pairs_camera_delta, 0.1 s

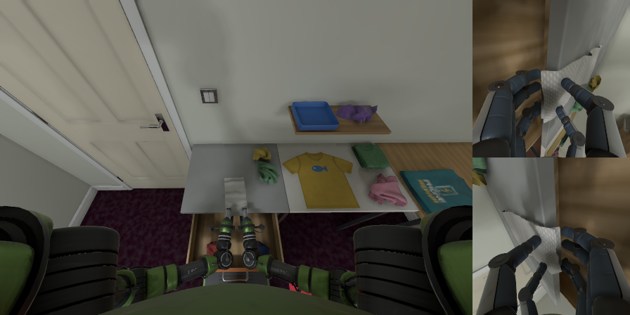R 39 312 875, -14 -25 96, 1 97 26, 31, tips 0 -24 145, 12 23 147, -12 23 146. L -36 313 875, 11 -26 96, -1 -97 -26, 30, tips 0 24 145, 12 -23 147, -12 -23 147. Base. Head 0 55. Camera 1693, 0 -57 -82

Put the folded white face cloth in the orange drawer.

R: position x=+0 y=-3 z=+2 rotation rx=+0.0 ry=+0.1 rz=+0.2 grip=+1 thumb thumb_x=+0 thumb_y=+1 thumb_z=+0 index index_x=+0 index_y=-1 index_z=+0 middle middle_x=+0 middle_y=-1 middle_z=+0 | L: position x=-1 y=-2 z=+1 grip=-1 thumb thumb_x=+0 thumb_y=-1 thumb_z=+0 index index_x=+0 index_y=+1 index_z=+0 middle middle_x=+0 middle_y=+1 middle_z=+0 | base forward=+0 left=+0 turn_left=+0.0
